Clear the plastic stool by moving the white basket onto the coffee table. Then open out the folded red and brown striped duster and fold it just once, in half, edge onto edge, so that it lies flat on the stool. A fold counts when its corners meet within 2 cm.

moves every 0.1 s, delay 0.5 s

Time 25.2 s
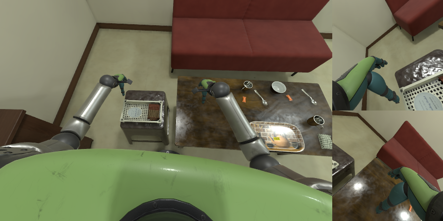C566 R554670353500600499497501600096t515488623i521606624m504606625r487607622l472604602e587627250 L430684375500600500503500400096t515512623i521394624m504394625r487393622l472396602e407623269

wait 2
Li501500500r500511501l500502501
Li502500500m501500500r500542494l502524507
Li502500500m502500500r502563467l506554496
Lr503550448l507560468
Ll505537455
Ll501510466
Ll500500486
Lr500499495l500499494
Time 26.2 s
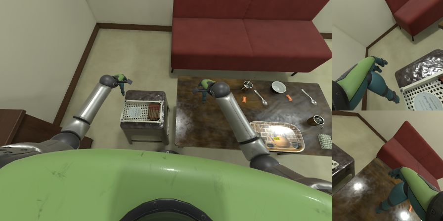C566 R554670353500600499497501600096t515488623i521606624m504606625r487607622l472604602e587627250 L430684375500600500503500400096t515512623i523395624m505394625r488439612l474425609e407623269

hold
Ri501500500r500489501l500498501 Lr500500498
Ri502500500m501500500r500458494l502476507 Lr500500499
Ri502500500m502500500r502437467l506446496
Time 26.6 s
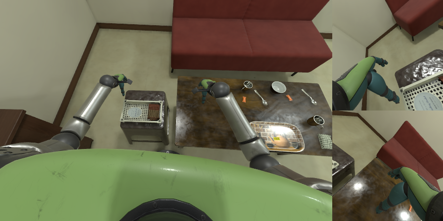C566 R554670353500600500497501600096t515488623i521606624m504606625r487607622l472604602e587627250 L430684375500600500503500400096t515512623i523394624m506394625r490461570l478462563e407623269

Rm502500500r503451448l507440468
Rl505463455
Rl501490466
Rl500500486
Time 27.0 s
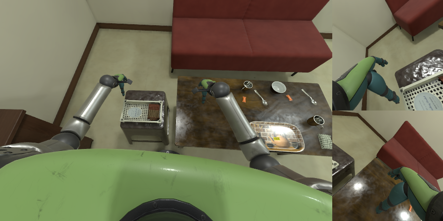C566 R554670353500600500497500600096t515488623i523605624m505606625r487575620l473588608e587627250 L430684375500600500503500400096t515512623i523394624m506394625r490460566l479461560e407623269

Rr500500495l500501494 Li500502501
L501502497500500499500t500494501i500509501m500506500
L502505492500500498500t500489501i500514501m500512500
L503509484499501496500t500488501i501512500m500512500
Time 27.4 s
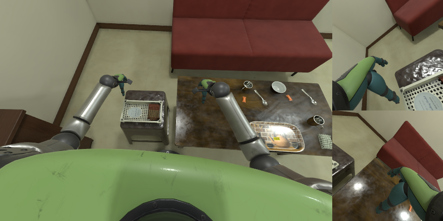C566 R554670353500600500497500600096t515488623i523606624m506606625r490540571l478538564e587627250 L430684375500600500503500400096t515512623i523394624m506394625r490460566l479461560e407623269

L505513476499501494500t500487500i501510500m500512500
L507517470499501492500t500488500i500511500m500512500
L508519468499502491500t500487500i500511500m500512500
L508519467499502491500t500488500i500511500m500512500
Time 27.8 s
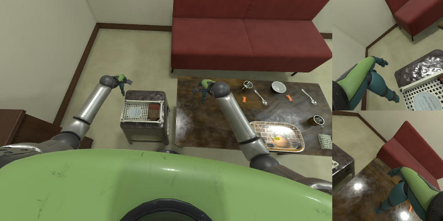C566 R554670353500600500497501600096t515488623i523606624m506606625r490540566l479539560e587627250 L431685374502600500503500400089t515506624i523404626m506400625r490460566l479461560e406623268

L507519466498501491500t500489500i500512500m500512500
L507519467498501491500t500490500i500508500m501512500
L508520468499502491500t500491500i500506500m501505500
L508521468499502492500t500497500i500503500m500505500
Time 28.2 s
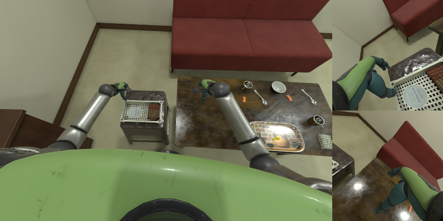C566 R554670353500600500497500600096t515488623i523606624m506606625r490540566l479539560e587627250 L434692361513599498501498400058t515490624i524419626m506416625r490460566l479461560e403624258

L508521469499501493500t500497500
L508521473499501495500t500497499i500503499m500503499l500500499
L508523479499501497500t501490497i499506498m500506498r500500498l501500498
L509523484499501498500t500499500i500499500m500499500r500499500l501500500
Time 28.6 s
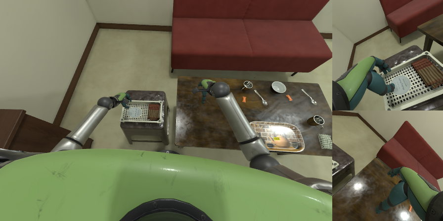C566 R554670353500600500497500600096t515488623i523606624m506606625r490540566l479539560e587627250 L438702345527596496498496400031t515476624i524431626m507430625r490460566l479461560e400623248

L508522486i500498501m500498501r500500501l500500501
L507519489r500500501l500500501
L505513493
L502507497t500501500
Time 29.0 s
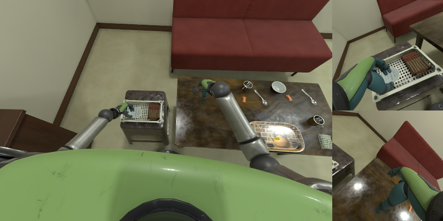C566 R554670353500600500497500600096t515488623i523606624m506606625r490540566l479539560e587627250 L442710335533594494496495400023t515472623i524434625m506434624r490460566l479461559e399623243

L500503499
hold
hold
L500503500
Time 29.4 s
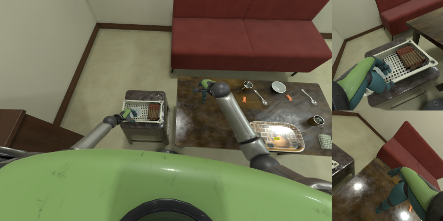C566 R554670353500600500497500600096t515488623i523606624m506606625r490540566l479539560e587627250 L445718330534594493496495400026t515474624i524432626m506432625r490460566l479461560e402625242

L500508500
L501515500
L501520499
L500520499
L499517500
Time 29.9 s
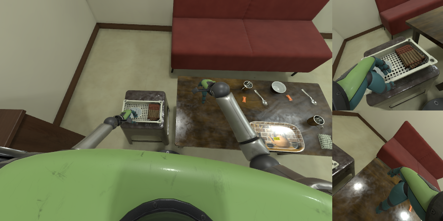C566 R554670353500600500497500600096t515488623i523606624m506606625r490540566l479539560e587627250 L445719330534594493496495400027t515474624i524432626m506432625r490460566l479461560e402625243

L499512500
L499507500
hold
hold
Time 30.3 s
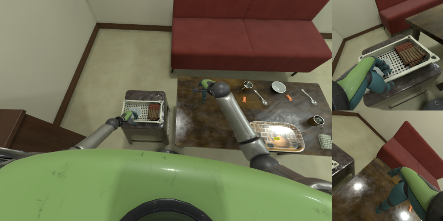C566 R554670353501600500497500600096t515488623i523606624m506606625r490540566l479539560e587627250 L445727330534594493496494400027t515474624i524432626m506432625r490460566l479461560e404626248

hold
Lt500496500i500506500m500505500
hold
Lt500496500i500506500m500505500
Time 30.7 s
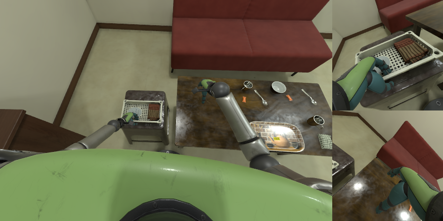C566 R554670353501600500497500600096t515488623i523606624m506606625r490540566l479539560e587627250 L445730330534594493496495400027t515474624i524432626m506432625r490460566l479461560e404625252

Lt500496501i500506500m500505500
Lt500497500i500506500m500505500
Lt500496500i500506500m500505500
Lt500494500i500501500m500506500
Li500499499m500506500
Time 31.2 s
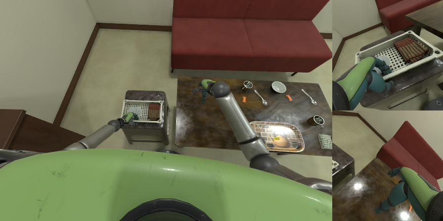C566 R554670353500600500497500600096t515488623i523606624m506606625r490540566l479539560e587627250 L445730330534594493496495400019t515471624i524438626m506436625r490460566l479461560e404625252

Lt500499499i500503499m500501499
Lt502483493i498511496m499508495r500500498l500500499
Lt504468485i496518493m499515491r500500497l500500497
Lt506460477i495521490m498520488r500500497l501500497
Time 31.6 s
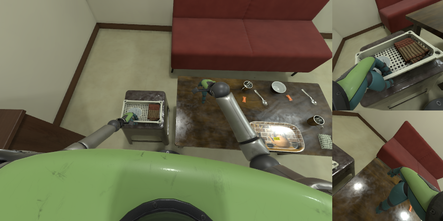C566 R554670353500600500497501600096t515488623i523606624m506606625r490540566l479539560e587627250 L445730330534594493496495400009t515467624i524444626m506442626r490460566l479461560e404625252

Lt506461478r500500497
Lt506462479m496518490r500500497l501499498
Lr500500497l500500498
L500501500499500500500r500500497l500500498
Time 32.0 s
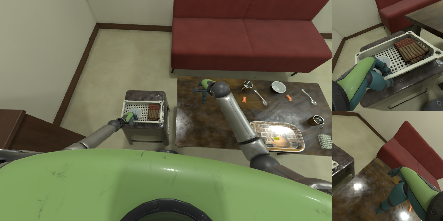C566 R554670353500600500497500600096t515488623i523606624m506606625r490540566l479539560e587627250 L445730330534594494496495400004t515464624i524446625m506444625r490460565l479461559e404625252

Lr500500497l500500498
hold
L501499499500500500500r500499498l500499498
L502496498502500500500
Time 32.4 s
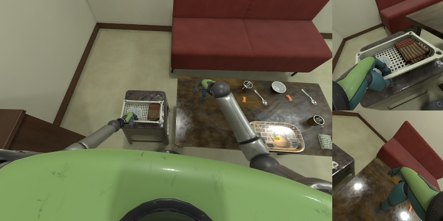C566 R554670353500600500497500600096t515488623i523606624m506606625r490540566l479539560e587627250 L445730330534594495496496400002t515463623i524446625m507445624r490460561l479460555e404625252

L503491497506501500500
L504483496511501500500t506464480i495521490r499499499l500499499
L505478494514501500500
L508475494516500499500t506468482i495521489m498518489r499499499l500499499
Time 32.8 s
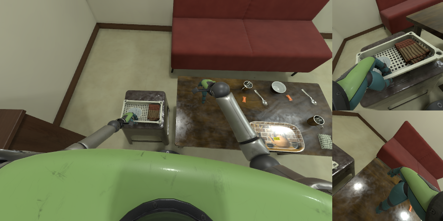C566 R554670353500600500497500600096t515488623i523606624m506606625r490540566l479539560e587627250 L445729330534594497497498400001t515462623i524446625m507445624r491460558l479460553e404625251

L510473495517500499500
L512472494516500500500
L511476495514500499500r500498499
L508482496510500499500
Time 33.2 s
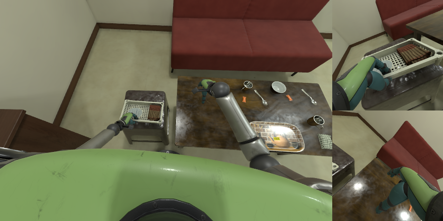C566 R554670353500600500497500600096t515488623i523606624m506606625r490540566l479539560e587627250 L446723328535593511496513401000t515459622i523447625m507447624r490459557l478459552e403626241

L504490499506500499500
L502496500
hold
L500499500
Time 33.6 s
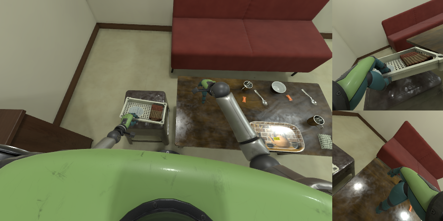C566 R554670353500600500497500600096t515488623i523606624m506606625r490540566l479539560e587627250 L451712327535588532497536407000t515458622i523447625m506447624r490458556l478458551e405625229

hold
Lt506469483i495522488
hold
L500500500501500500500
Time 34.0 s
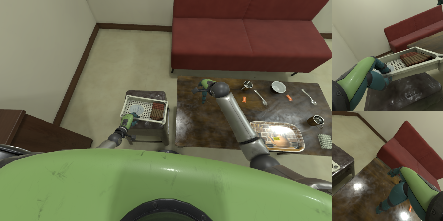C566 R554670353500600500497501600096t515488623i523606624m506606625r490540566l479539560e587627250 L452709327535586537497540409000t515458622i523447625m506447624r490457556l478458551e405625228

Le492497507
Le487495511
Le487495512
Le487495513
Le486494515
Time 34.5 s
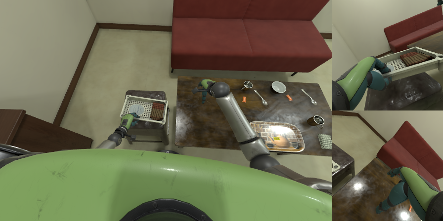C566 R554670353500600500497500600096t515488623i523606624m506606625r490540566l479539560e587627250 L452709327535586537497541409000t515459622i523447625m506447624r490457556l478458551e405625228

Le486493517
Le486493519
Le487492520
L501499500500501499500e488492521
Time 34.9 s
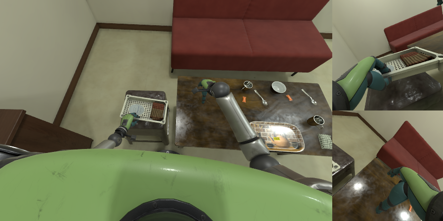C566 R554670353500600500497501600096t515488623i523606624m506606625r490540566l479539560e587627250 L452709327535586537497541409000t515459622i523447625m506447624r490457556l478458551e400623233

Le488492523
L500500500e490492524
Lt506470484i495523488e491491525
Le493492524
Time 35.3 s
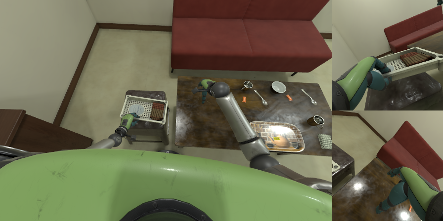C566 R554670353501600500497501600096t515488623i523606624m506606625r490540566l479539560e587627250 L452709327535586537497541409000t515459622i523447625m506447624r490457556l478458551e394620240

Le495492524
Rt500503501i500494501m500497500 L501499500e496493523
R501501499501502500500t500508501i500489501m500492500 L507497499501501500500e500497514
R503502497501503500500t500512501i500486501m500488500 L516495497501503499500e503501505
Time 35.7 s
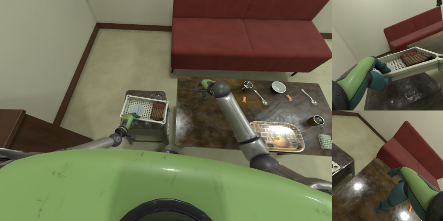C566 R554670353501600500497501600096t515488623i523606624m506606625r490540566l479539560e587627250 L452709327536586537496541409000t515459622i523447625m506447624r490457556l478458551e389616251

R506503494502506501500t500511500i501488500m500488500 L529492496502505498500e507505502
R508504493503508501500t500511500i501489500m500488500 L539490495503506498500e511508502
R509505492503509501500t500512500i500489500m500488500 L547491494503506498500i495523487m499516490e515511502
R509505491503510501500t500514500i500489500m500488500 L550494493502507498500
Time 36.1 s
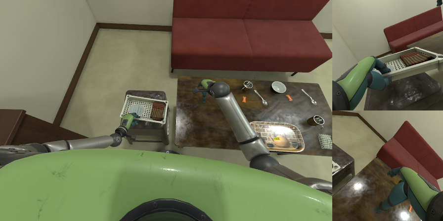C566 R554670353501600500498500600094t515491624i523599625m506603625r490540566l479539560e587627250 L453709327536586537496541409000t515459622i523447625m506447624r490457556l478458551e388613259

R509505491504510501500t500512500i500489500m500488500 L550496492501507498500
R509505491504510500500t500510500i500495500m500490500 L550498491501506499500
R509506491503510500500t500502500i500496500m500495500 L551500492501506500500e527515504
R509506492503510501500t500502500m500497500 L551501492500506500500e528514506
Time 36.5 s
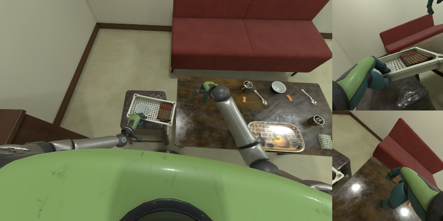C566 R557671350499600504509496600064t515506624i524583626m506587625r490540566l479539560e586629244 L469705324541584537489544411000t515459622i523447625m506447624r490457556l478458551e392617260

R509506492504510501500i500497500 L550500492500506499500
R509505491504510500500t501511499i499494499m500494499r500501498l500500498 L550499492500506499500
R509505491504510500500t500501500i500499500m500499500r500501500l501500500 L551500492500507500500
R509505492504510501500t499500500i500502500m500501500 L550500492500506500500
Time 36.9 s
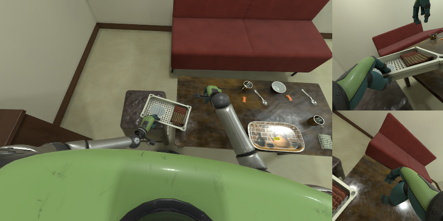C566 R562674346499600510526491596040t515519624i524573626m506574625r490540566l479539560e582631237 L495705320546583533480545413000t515459622i523448625m507447624r490457556l478458551e403623261

R509505491503510501500t499497500r500500501l500500501 L548502492500505499500t505471485i494523487e535508506
R509505491503510501500 L546504493500505500500e537507507
R508506492503510501500 L541508493499503500500e538506503
R509506492504510500500e496500491 L537513493498502500500e539504501
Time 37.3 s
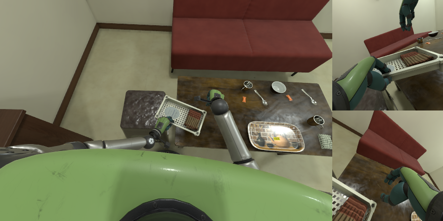C566 R565676343500599515539486591030t516524624i523569625m506570625r490540565l479539559e578632230 L515705317548583529473545415000t515459622i523448625m507447624r490457556l478458551e417629263

R509506491504510500500e503499492 L533516495497501501500e539502501
R509505491503510501500e500499492 L529517495496500502500e538501500
R508505491503509501500e499499493 L521516496495500502500
R508506492504510501500e502499494 L514515498493500503500
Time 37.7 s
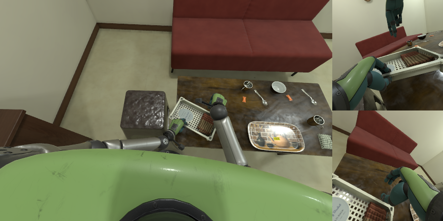C566 R569678339501598520552482583036t515522624i524572625m506572625r490541566l479539560e572634224 L535707314550583525467544417000t515459622i524448625m507447624r490457556l478458551e433632264

R509506492504510500500e498500494 L507514501492499505500e517497504
R509505491503510500500e493501493 L504514501491499505500e514496509
R508505492503509501500e497500495 L502514501491500505500t506471485m498517489e512495511
R507505493503509501500e504499498 L502512501491500505500e512496508
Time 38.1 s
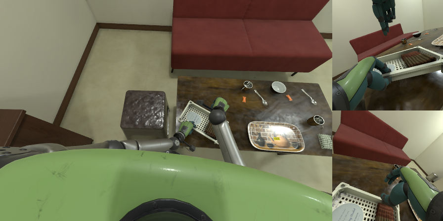C566 R573681335504596526566478572036t515522624i524572625m506572625r490541566l479539560e572633221 L548715311548586518465537414000t515459622i524448625m507447624r490457556l478458551e449633265

R506504494502507500500e503499498 L501509501493500504500e510497505
R504502497501504500500 L501507500496500503500
Lt508469484i494521488
L500502500498500501500
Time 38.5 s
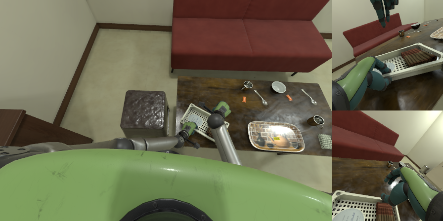C566 R577683332507595530574475562036t515522624i524572625m506572625r490541566l479539560e571633218 L550721311542591508464524410000t514459622i524449625m507447624r490457556l478458551e456631268

hold
R500500500
Lt506475489i496516492m499513493
Lt502491497i499506498m500505498
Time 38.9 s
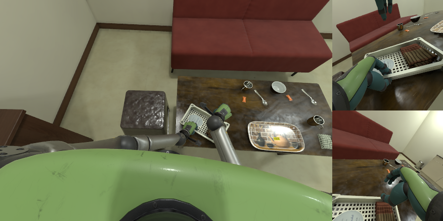C566 R579684330509595531579474556036t515522624i524572625m506572625r490541566l479539560e572633218 L550724311538592502463517409000t513461623i523450624m506447624r490457556l478458551e459630269

Lt500501500i500499500m499500500
L500502500t500501500i500499500m499499500
Lt500501500i500498500m500498500
Lt500501500i500498500m500498500
Lt501506500i500492500m500493500r500501501l500501501
Lt501512501i500486501m500488501r500501502
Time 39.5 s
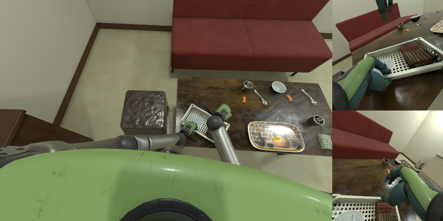C566 R579684330509595531579474556036t515522624i524572625m506572625r490541566l479539560e572633218 L550724311538592502463517409000t513462623i524449624m507447624r490457556l478458551e459630269

Lt501510501i500486501m500489501r500502506l501502505
Lt501506501r500501505l501501504
Lm500497500r500503506l501502504
Lt501501500r500501508l501501503
